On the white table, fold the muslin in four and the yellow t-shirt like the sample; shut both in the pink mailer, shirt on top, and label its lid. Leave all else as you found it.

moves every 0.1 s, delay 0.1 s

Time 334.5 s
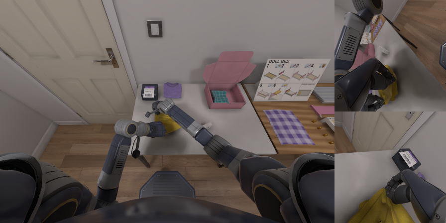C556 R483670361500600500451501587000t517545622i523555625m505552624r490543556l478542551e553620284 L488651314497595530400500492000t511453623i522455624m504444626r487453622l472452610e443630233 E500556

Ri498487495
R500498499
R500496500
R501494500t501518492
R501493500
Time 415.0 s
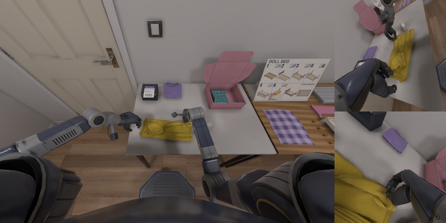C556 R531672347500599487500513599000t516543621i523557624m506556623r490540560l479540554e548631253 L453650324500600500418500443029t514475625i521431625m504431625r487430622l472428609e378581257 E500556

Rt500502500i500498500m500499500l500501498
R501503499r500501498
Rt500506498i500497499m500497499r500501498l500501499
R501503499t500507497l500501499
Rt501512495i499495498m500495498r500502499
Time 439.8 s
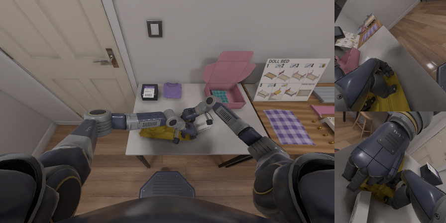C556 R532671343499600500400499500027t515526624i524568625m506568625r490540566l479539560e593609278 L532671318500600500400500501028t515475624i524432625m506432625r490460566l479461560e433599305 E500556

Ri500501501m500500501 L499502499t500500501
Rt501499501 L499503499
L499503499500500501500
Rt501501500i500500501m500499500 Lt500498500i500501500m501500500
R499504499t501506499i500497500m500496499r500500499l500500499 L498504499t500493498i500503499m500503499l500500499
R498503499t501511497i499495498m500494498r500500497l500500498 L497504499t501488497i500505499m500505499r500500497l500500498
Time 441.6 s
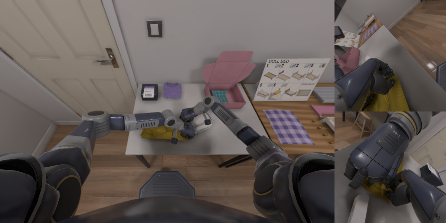C556 R530671343499600500400499500000t516542621i523557624m506556623r490541557l479540552e591610279 L530671318501600500400501501002t517458621i523441624m506442623r491459557l479459552e431600304 E500556

R497503499r500501499l500501499 L495504499m499512495r499499499
R496504499r500501499l500501499 L495504499t502479490r500499499
Rm499488495 Lt502478490i498514495r500498499
Ri498487495m499488494r500501499
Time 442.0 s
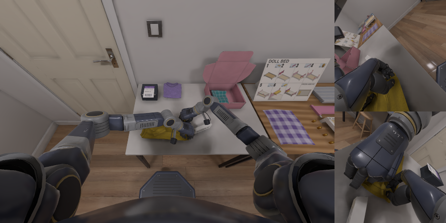C556 R529671343500600500400500500000t516542621i523557624m507556624r490542556l478541551e591610280 L529671318501600500400501501002t517458621i523441625m505443624r490458556l478458551e430600304 E500556

R499503498 L497504500m500512495
Rt503523490 Li497515494
Lm500513494
Rt503523489 Lt502477489
Ri499486495m498488494
Rt502522490i499487495 Lt502479490i498515495m500512495
Rt502520492i498488496m499489495 L497504500t502481491i498513495m501510495
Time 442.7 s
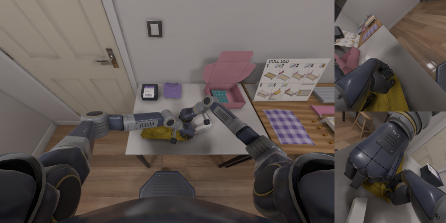C556 R529671343500600500400500500000t516542622i523556624m507556624r490543556l478542551e591610280 L529671318501600500400501501001t516458622i523441625m505443624r490457556l478458551e430600304 E500556

R499502498t502518492i497489496m500490495 L497503500t501483493i498513496m501510496
R499500498t501518493 L496501500t501484493i499512496m500509496
R498498499t501517493m499491495 L496498500t501484494
R497495499500501499500i498490496 L496495500
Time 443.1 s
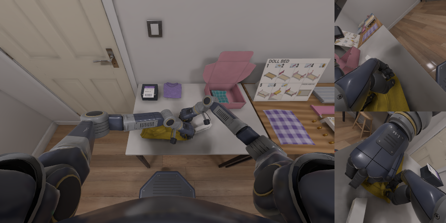C556 R529671343500600500400500500000t516542623i523556625m507555625r490543556l478542551e591610279 L529671318500600500400500501002t517459622i523441625m507443624r490457556l478458551e430600304 E500556

R497493499t501516493 L496493499500500501500t500484494
R497491498m499491496 L496491499m500509496
R497489499 L497490499
R497489499t501515494 L496489499
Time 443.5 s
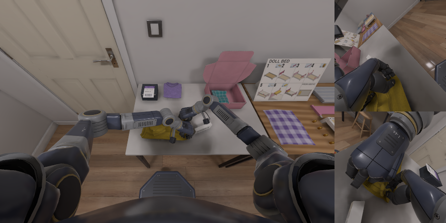C556 R528668342501600500400501501000t516542623i523556625m507555624r490543556l478542551e592609279 L527668318499600500400499501002t517459623i524441625m506443624r490457556l478458551e428598304 E500556

R495488500i499490497 L494488500
R493486500 L493486500
R492485500 L493485500
R491484499t501516494i498490496 L491484500e491491503
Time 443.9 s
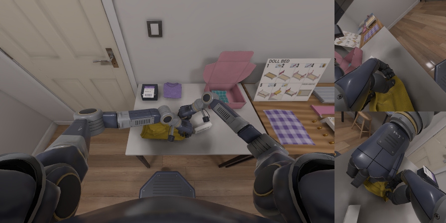C556 R526663342501600500400501501000t516541623i524556625m507554625r490543556l478542551e592608281 L525663318499600500400499501002t517459623i524441625m507443625r490457556l478458551e425596304 E500556

R491485500 L491484500e491490503
R493487500 L492488499t500485494
R495491500 L494491499
R497496499t501517493
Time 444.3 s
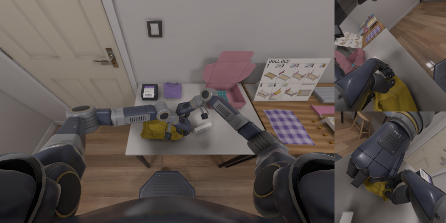C556 R523657343501600500400501501000t516541623i524556625m507554625r490543556l478542551e592606283 L522657319499600500400499501002t517459623i524441625m507443625r490457556l478458551e421593305 E500556

hold
hold
hold
hold
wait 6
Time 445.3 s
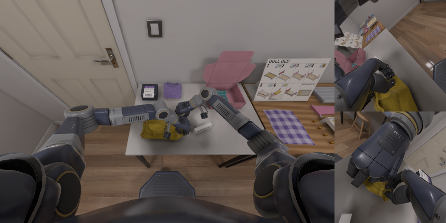C556 R522656343501600500400501501000t516541623i524556625m507555625r490543556l478542551e592606283 L521656319499600500400499501002t517459623i524442625m507444625r490457556l478458551e421593305 E500556

hold
R499498499t501515494 L499498499t500486494i497510496m499508496
R497496499i498491496m499492496 L497497499t500486495i498510497m499507497
R495495499t500514495i498491497 L495495499500500499500t500487495
R494494500500500499500m499493497e499494508 L493494499i498510497
R491492500t500513495i498491497 L491492500500500499500
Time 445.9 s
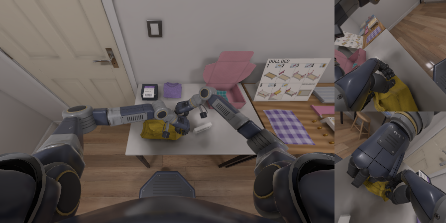C556 R521654343501600500400501501000t516541623i524556626m507555625r490543556l478542551e592606284 L520654319500600500400500501002t517459623i524442626m506443625r490457556l478458551e419592304 E500556

R489491500500500499500 L489491500500500498500
R487490500500500498500 L487490500500500498500
R486489500 L486490499500501498500t500488496
R485490500500500498500 L485491500500500498500
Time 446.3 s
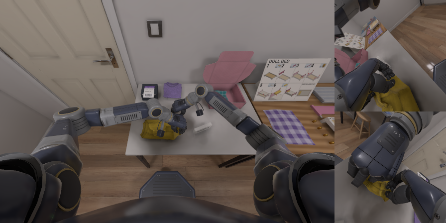C556 R516650343503600500400503501000t516541623i524556626m507554625r490543556l478542551e591603288 L515650319502600500400502501002t517459623i523442626m506444625r490457556l478458551e414592302 E500556

R484492500500500498500 L484492500500500498500
R484494500501500498500 L483494500500500498500t500487495
R484494500501500498500 L483495500500500498500e485498490
R483495500500500498500 L483495500500500498500e486498490
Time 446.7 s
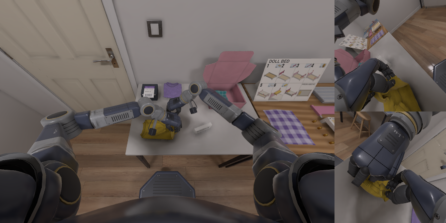C556 R509647344506600500400506501000t516541623i524556626m507554625r490543556l478542551e588601293 L508647319506600500400506501002t517459623i523442626m506444625r490457556l478458551e407591297 E500556

R483495501500500498500 L483495500499500498500e486499489
R483496501 L483497500499500498500e487501487
R482497501500500498500 L482498501500501498500e488502486
R482499500 L482499501500501498500e488503485
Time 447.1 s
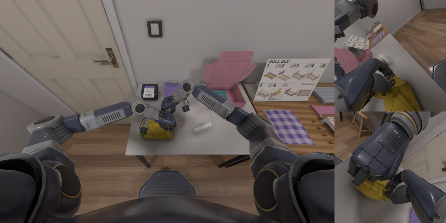C556 R502646345509600500400509501000t516541623i524556626m507554625r490543556l478542551e583599298 L501646320509600499400509501002t517459623i523442626m506444625r490457556l478458551e401591292 E500556

R482500500501501498500 L482500500500501498500e488502485
R481502500501501497500 L481502500500501498500e489503484
R481503500500501497500 L479503501500501497500e490504483
R481504501500502498500 L479504501500501497500
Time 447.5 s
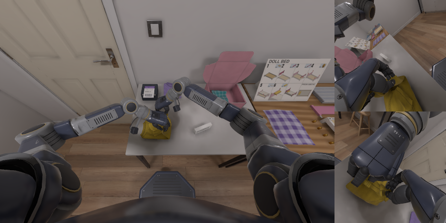C556 R494647345513599500401513502000t516541623i524556626m507554625r490543556l478542551e577596303 L492646321513599499401513502002t517459623i523442626m506444625r490457556l478458551e395592285 E500556

R481505501500502498500 L480506501500501498500
R482506500500501497500 L481507500500502498500
R483507500500501497500 L482507500500502498500
R484508500501501498500e483495507 L483508501500501498500
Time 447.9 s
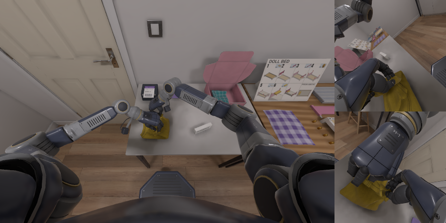C556 R486649346517598499402517504000t516541624i524556626m507554625r490543556l478542551e569595306 L484649321517599499402517505002t517459623i523442626m506444625r490457556l478458551e392595277 E500556

R484509501501501499500 L483509501499501498500
R485510501500502498500 L484510501499501498500
R486510500 L485511501500501498500
R487511500501501498500 L487512500500502498500
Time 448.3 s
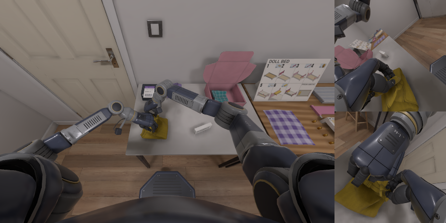C556 R479654347521598498402521506000t516541624i524555626m507554625r490543556l478542551e561594309 L476653322520598498402521506002t517459623i523442626m506444625r490457556l478458551e391598271 E500556

R489511500500501498500 L488511500e500503496
R490510500500501499500 L489510500500501499500e500502497
R490510500500501499500 L490510500500501499500e501503497
R491510499500501499500 L491510500500501499500e502505497
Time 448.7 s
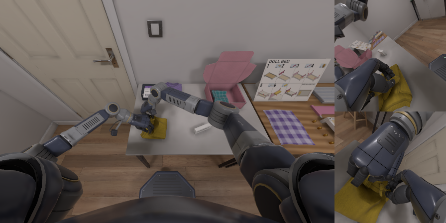C556 R474658347523597498403523508000t516541624i523555626m507554625r490543556l478542551e554594309 L471658323523597498403523508002t517459623i523442626m506444625r490457556l478458551e391599268 E500556

R492509499501501499500 L492510500500501499500e502504497
R494508499 L493509500e503504498
R496508499500500499500 L495507500500500499500e502503499
R497506500 L497505499
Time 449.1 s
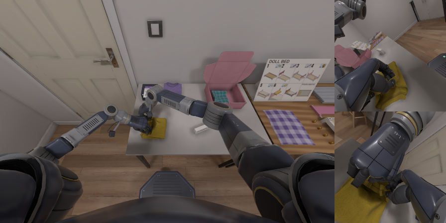C556 R470663347525597498404525509000t516541624i523555626m507554625r490543556l478542551e549594309 L467663323524597497403525509002t517459623i523442626m506444625r490457556l478458551e392601267 E500556

R497504500 L497505499500501499500
R499502499
R500502499500501500500 L500501500
L501500499
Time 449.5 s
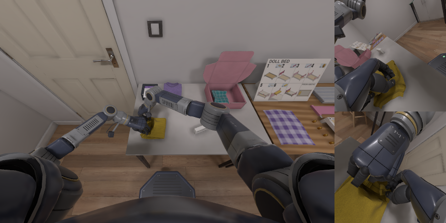C556 R469665347525597498404525509000t516541624i523555626m507554625r490543556l478542551e546594309 L466664323526597497404526510002t517459623i523442626m506444625r490457556l478458551e393602266 E500556

hold
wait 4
R502499499 L502500499
hold
hold
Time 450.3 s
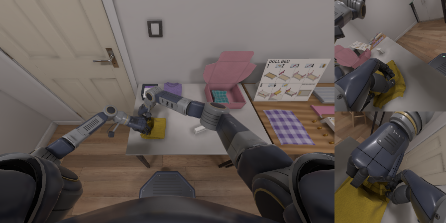C556 R469665348525597497404525510000t516541624i523555626m507554625r490543556l478542551e546594309 L466665323526597497404526510002t517459623i523442626m506444625r490457556l478458551e393602266 E500556

R501499498
hold
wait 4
R500498499t500509497i499494498m499495498r500499502l500499501 L500498500t499492497i499508497m500505498r500501502l500501501
R499498499t499501499i500499499m499500499r500499504l501499503 L499498499t499500500i500503499m500501500r500501504l501502505
